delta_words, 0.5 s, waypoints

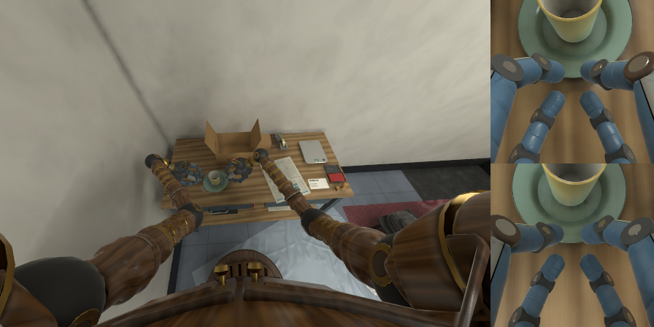R -97 919 545, -65 76 0, 49 41 77, 32, tips 0 -26 179, 26 0 179, 0 26 179, -26 0 179. L -304 920 530, 64 77 9, 59 -41 -70, 32, tips 0 26 178, 24 0 178, 0 -26 178, -26 0 178. Camera 995, 0 82 57, 100 0 0

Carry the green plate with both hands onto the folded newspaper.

R left 5 down 20 open 1t500500501i500500500m500500500r500500500 L right 5 down 19 tipaway 0 open 1t500500501i502500501m500500501r500500501
